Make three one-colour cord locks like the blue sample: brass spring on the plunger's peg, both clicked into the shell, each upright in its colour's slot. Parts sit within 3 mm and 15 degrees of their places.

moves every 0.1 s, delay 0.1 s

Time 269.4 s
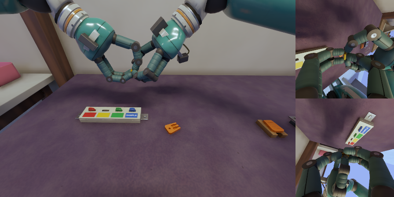C536 R495533317430571499526525407008t500485630i512505629m488515631e593504272 L493532317571570504570429501003t500511630i512491631m488492631e397493265 E500536

Lt500497497i500503498m500501498
L501500500i500503499
Lt500497499m500501499
hold
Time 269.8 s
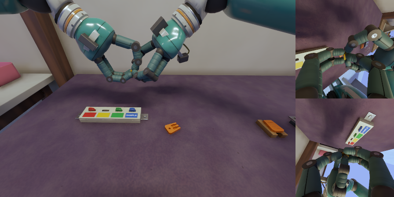C536 R495533317430571499526525407008t500485630i512505629m488515630e593504272 L493532317571570504570429501002t500511629i512491630m488492630e397493265 E500536

hold
Rm500497499 L500500500m500502499
Rt500501500m500499500
Rt500499500i500501500m500501500 Li500503498
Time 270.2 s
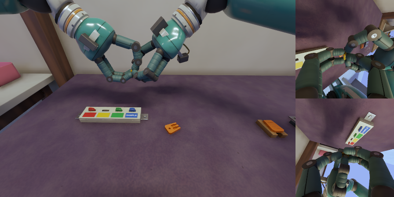C536 R495533317430571499526525407008t500485630i512505629m488515630e593504272 L494532317571570504570429501002t500510629i512491631m488492630e397493265 E500536

Rt500497500i500503500m500503500
Rt500495500i500505500m500504500
Rt500493501i500509501m500507500 Li500503499
Rt500494501i500511501m500507500
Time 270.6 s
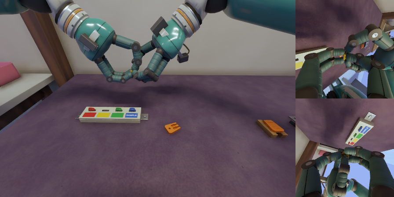C536 R495533317430571499526525407012t500483629i512508629m488517630e593504272 L493532317571570504570429501001t500510629i512492630m488492630e397493265 E500536

Rt500495500m500506500
Rm500501500
Rt500501499m500497500
Rt500503500m500496500
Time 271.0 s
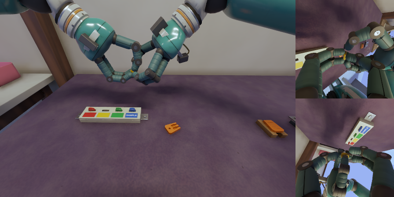C536 R494533317430571499526525407027t500477630i512518630m488523630e593504272 L494532317571570504570429501001t500510629i512492630m488492630e397493265 E500536

hold
R502499500 L498499500
R506495500501499500500 L495496500501501500500
R513491499502497500500 L490493499503505500500
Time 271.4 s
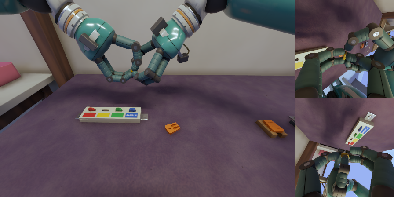C536 R495533317430571499526525407023t500480630i512518630m488520630e593504272 L493532317571570504570429501001t500510629i512492630m488492630e396493264 E500536

R522488498504493500500 L484492498508513501500
R532487496507487498500 L480493497512520502500
R543487493511480496500 L481497496515526503500
R550487491514474494500 L483501496517528505500
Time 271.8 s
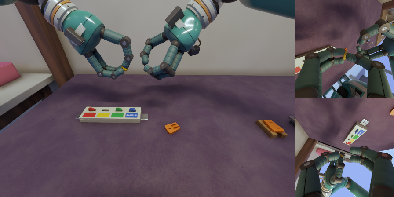C536 R504529316431572496536530412022t500480630i512518630m488519630e599501270 L487529316570571500570431481001t500510629i512492630m488492630e394491263 E500536

R553491489515470492500 L486504496518529507500
R552493488516469489500 L487505496518528509500
R550496488516469487500 L489508495517527510500
R548498488515469484500 L489510495517527512500
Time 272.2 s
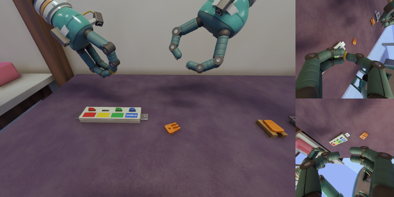C536 R526525311444582487572540443022t500480630i512519630m488519630e610493267 L480531314560580491559449438001t500510629i512492630m488492630e394489264 E500536

R548500487515470482500 L490511495518526515500
R546502487515472481500 L491512495518524516500
R546506487515473478500 L492515495518523517500
R541509488513476479500 L492518494517522519500t500499500
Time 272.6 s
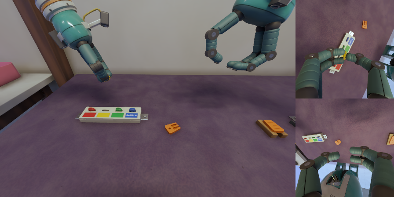C536 R548525306472595489596526489022t500480630i512519630m488519630e618484264 L475536311538592494537479409001t500510629i512492630m488492630e396485267 E500536

R530511491509482483500 L493521494517521521500
R519512494506489489500 L494525494516518520500
R509507497 L495527496513513516500
R502502499 L496525497509508511500
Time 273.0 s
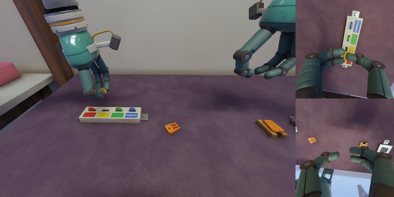C536 R562529303499600500598501518022t500480630i512519630m488519630e623480260 L472545309510599510509509401001t500511629i512492630m488492630e399484270 E500536

R499500501500500499500 L498519498505504506500
L500512499502502502500
hold
hold
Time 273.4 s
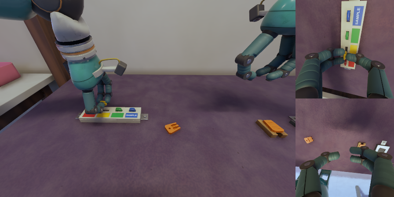C536 R563530302501600500598499519022t500480630i512519630m488519630e623480260 L470553309500598519499519402001t500511629i512492630m488492630e402487270 E500536

hold
L500501500
L499503501
L500505501
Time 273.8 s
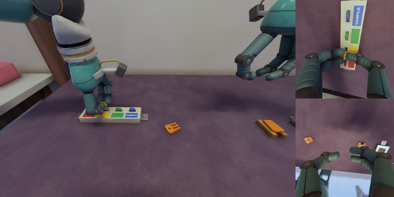C536 R563530302500600500598500519022t500480630i512519630m488519630e623480260 L470554309501598519499519402001t500511629i512492630m488492630e402487270 E500536

L500506501500499500500
L500506500
L500505500
L500505500
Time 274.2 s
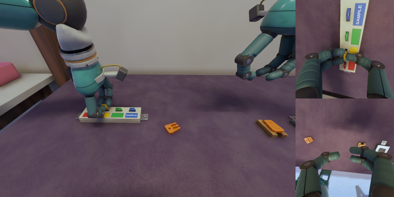C536 R563530302500600500598500519022t500480630i512519630m488519630e623480260 L470556309500598518500518402001t500511629i512492630m488492630e402488270 E500536

L500505500
L500505500
L500506500
L500500500
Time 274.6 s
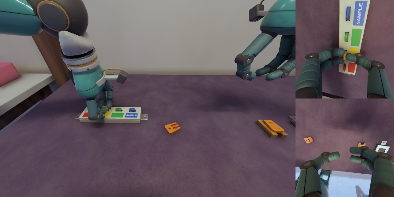C536 R563530302500600500598500519022t500480630i512519630m488519630e623480260 L470558309500598519500519402001t500510629i512492630m488492630e402489270 E500536

Li500503498m500503498
hold
Lt500498500
hold
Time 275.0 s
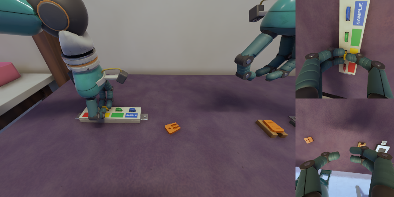C536 R562530302500600500598500519022t500480630i512519630m488519630e623480260 L470558309500598518500518402001t500511629i512492630m488492630e402489270 E500536

hold
Lm500502499
Lt500499500i500501500m500501500
Lt500501500i500499500m500499500
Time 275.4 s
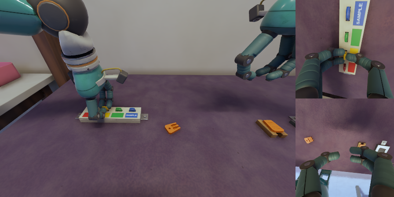C536 R563530302500600500598500519022t500480630i512519630m488519630e623480260 L470558309500598518500518402001t500511629i512492630m488492630e402489270 E500536

Lt500502500i500498500m500498500
Lt500504500i500497500m500497500
Lt500505500i500496500m500496500
Lt500508500i500493500m500493500
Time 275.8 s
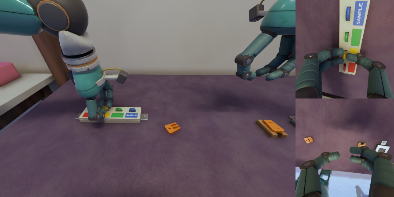C536 R563530302500600500598500519022t500480630i512519630m488519630e623480260 L470558309500598519500519402005t500513629i512490631m488490630e402489270 E500536

Lt500508501
Lt500507501m500495500
hold
Li500499500
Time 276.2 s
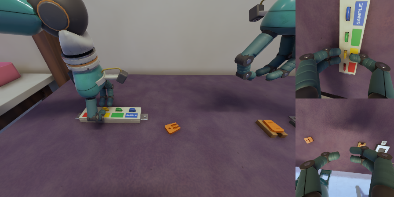C536 R563530302500600500598500519022t500480630i512519630m488519630e623480260 L470558309500598518500518402018t500519628i512484631m488484630e402489270 E500536

Lt500503502
hold
L500496499
L500489498t500502502
L500479497499500500500t500499501
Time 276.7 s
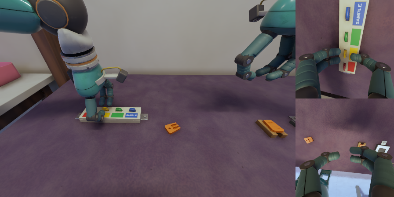C536 R563530302500600500598500519022t500480630i512519630m488519630e623480260 L470557309500598518500518402021t500522630i512483631m488483630e402489270 E500536

L498470495t500497500
L495463487497500501500t500496499
L491458478494500501500
L488460468492500500500
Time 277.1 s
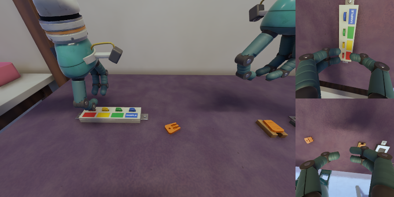C536 R562530302500600500598500519022t500480630i512519630m488519630e623480260 L469543304500599515500515401019t500519630i512483631m488483630e400482270 E500536

L485466461490500500500
L486482464490500501500
L490498474493500501500
L495505484495500500500
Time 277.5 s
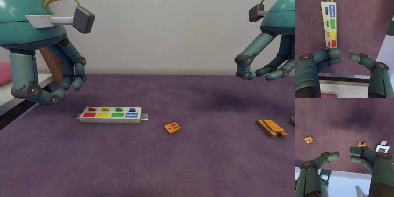C536 R563530302500600500598500519022t500480630i512519630m488519630e623480260 L464532289500600503499503400018t500518630i512483631m488483630e393474267 E500536

hold
hold
hold
hold
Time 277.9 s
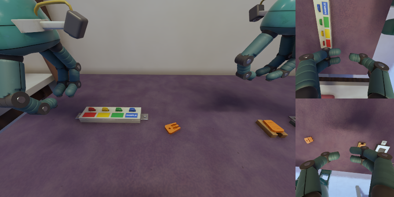C536 R563530302500600500598500519022t500480630i512519630m488519630e623480260 L463533286500600500499500400018t500518630i512483631m488483630e392475265 E500536

hold
hold
hold
hold
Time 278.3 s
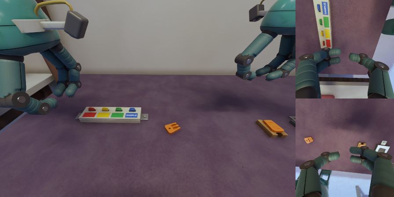C536 R563530302500600500598500519022t500480630i512519630m488519630e623480260 L463533287500600500499500400018t500518630i512483631m488483630e392475265 E500536

hold
hold
hold
hold
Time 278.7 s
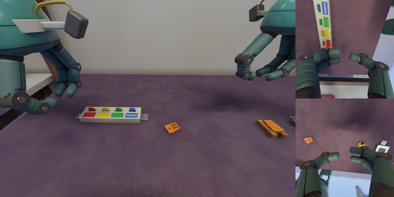C536 R563530302500600500598500519022t500480630i512519630m488519630e623480260 L463533287500600500499500400018t500518630i512483631m488483630e392475265 E500536

done
